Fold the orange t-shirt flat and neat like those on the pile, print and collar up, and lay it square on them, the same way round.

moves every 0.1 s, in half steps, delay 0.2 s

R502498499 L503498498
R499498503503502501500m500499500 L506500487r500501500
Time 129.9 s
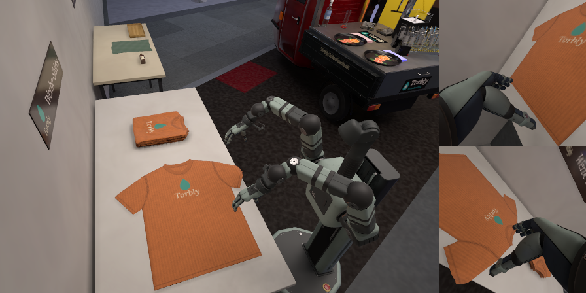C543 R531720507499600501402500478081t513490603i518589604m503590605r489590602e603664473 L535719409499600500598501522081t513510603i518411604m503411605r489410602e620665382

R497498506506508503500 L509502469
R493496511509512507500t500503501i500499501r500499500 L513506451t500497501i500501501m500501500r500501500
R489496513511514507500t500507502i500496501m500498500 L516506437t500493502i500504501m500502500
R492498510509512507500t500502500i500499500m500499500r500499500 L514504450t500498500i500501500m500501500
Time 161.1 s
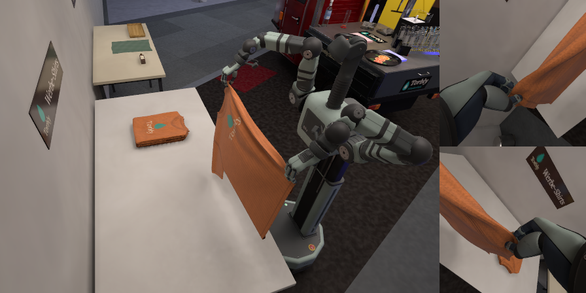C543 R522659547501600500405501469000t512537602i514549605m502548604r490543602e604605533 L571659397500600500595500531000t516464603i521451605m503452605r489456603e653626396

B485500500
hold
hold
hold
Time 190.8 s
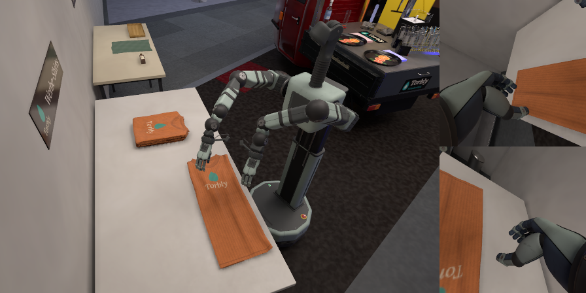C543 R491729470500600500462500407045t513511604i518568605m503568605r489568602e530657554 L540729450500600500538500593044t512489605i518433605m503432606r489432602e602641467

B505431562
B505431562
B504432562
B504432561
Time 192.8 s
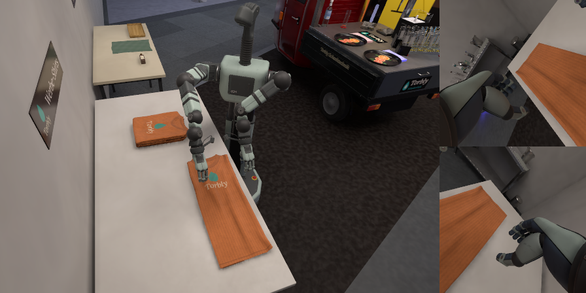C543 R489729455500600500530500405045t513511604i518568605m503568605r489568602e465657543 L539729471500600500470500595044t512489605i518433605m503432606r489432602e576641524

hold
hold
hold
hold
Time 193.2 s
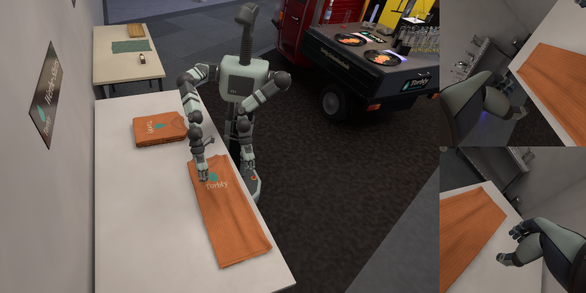C543 R489729454500600500530500405045t513511604i518568605m503568605r489568602e464657543 L540729470500600500470500595044t512489605i518433605m503432606r489432602e576641524

hold
R502504503e505512497 L501504502e497510499
R502516503e505524497 L503516501e499522498
R502532503e505538497 L504532502e499538498
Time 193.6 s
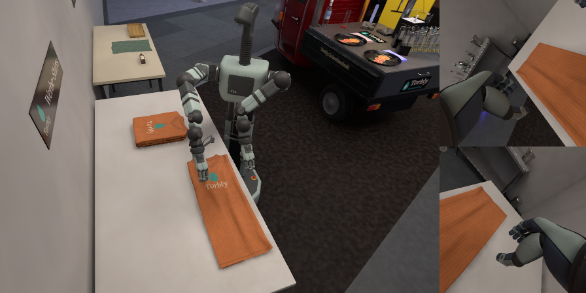C543 R489729455500600500530500405045t513511604i518568605m503568605r489568602e464657543 L539729471500600500470500595044t512489605i518433605m503432606r489432602e576641524

R501544502e505550497 L502544503e498548497
R501552502e506556494 L501552502e495554496
R501550502e504554495 L501550502e495552496
R502544503e505550497 L501544502e496548498
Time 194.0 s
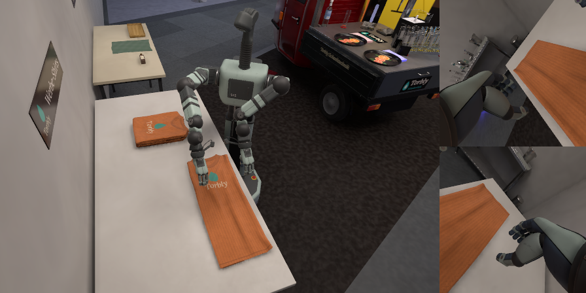C543 R489737455500600500530500405045t513511604i518568605m503568605r489568602e464664543 L540737471500600500470500595044t512489605i518433605m503432606r489432602e576647524

R502538503e503546498 L502538503e497546499
R500542504e505548497 L502542503e497548499
R500542504e505550497 L502542503e499548498
R502542503e505550497 L501542502e498550497
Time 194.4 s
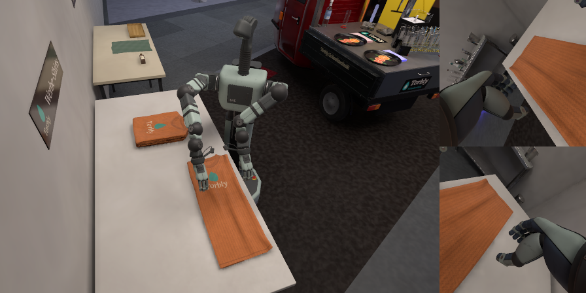C543 R489749455500600500530500405045t513511604i518568605m503568605r489568602e464676542 L540748471500600500470500595044t512489605i518433605m503432606r489432602e575659524

R501540502e505550497 L500540500e498548497
R501540502e505548497 L501540502e497546499
R502540503e505548497 L502542503e497546499
R502536503e503546498 L502536503e497544499
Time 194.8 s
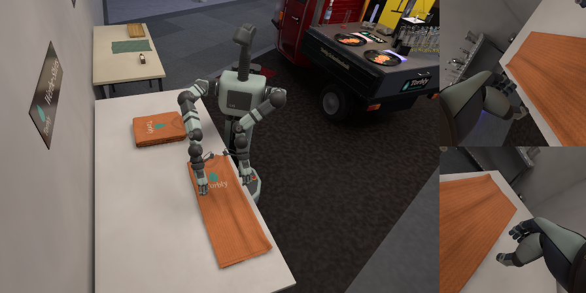C543 R489757454500600500530500405045t513511604i518568605m503568605r489568602e464683542 L540757470500600500470500595044t512489605i518433605m503432606r489432602e575666524

R500528504e503540498 L501528502e501540502
R499514503e503528498 L501512502
Re505512497
hold
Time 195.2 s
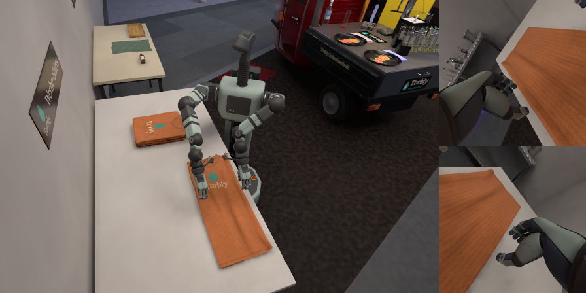C543 R489764455500600500530500405045t513511604i518568605m503568605r489568602e464691543 L540764470500600500470500595044t512489605i518433605m503432606r489432602e576675524

hold
hold
R501506502r500501500 L501508502
R504514502t500499500i500502500m500501500r500502500 L501516502t500501500i500499500m500499500r500499500
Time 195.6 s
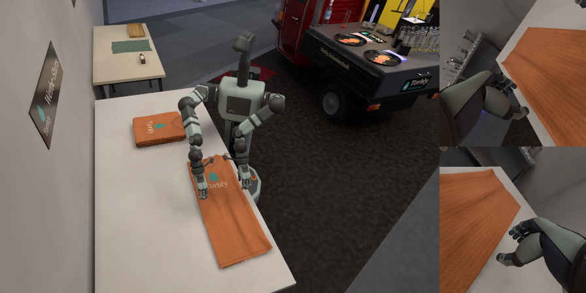C543 R489764455500600500530500405045t513511604i518568605m503568605r489568602e464692543 L540764471500600500470500595044t512489605i518433605m503432606r489432602e576675525

R504520502t500496500i500504500m500504500r500504500 L500520500t500504500i500496500m500496500r500495500
R505522504500498500500t500499500i500501500m500501500r500501500 L500522500500498500500t500501500i500499500m500499500r500499500
R504526502t500496500i500504500m500504500r500503500 L501526502t500503500i500497500m500497500r500497500
R505528501t500499500i500501500m500501500r500501500 L499530503t500501500i500499500m500499500r500499500
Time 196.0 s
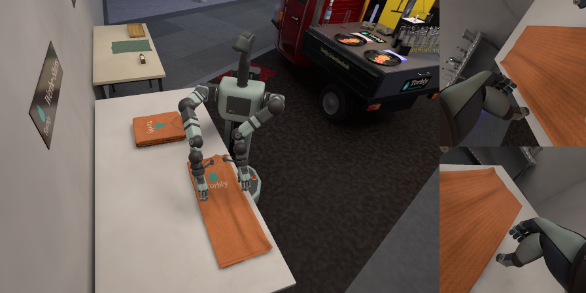C543 R489767454500600500530500405049t513509604i518570605m503570605r489571602e464693542 L540767470500600500470500595048t512491605i518430605m503430606r489430602e575677524

R506530503t500495500i500504500m500505500r500505500 L500530500t500505500i500495500m500495500r500495500
R506528503t500499500i500501500m500501500r500501500 L501530502500498500500t500502500i500498500m500498500r500498500
R505528504500498500500t500496500i500504500m500504500r500504500 L501528502t500504500i500496500m500496500r500496500
R504528502t500499500i500501500m500501500r500501500 L501528502i500498500r500498500
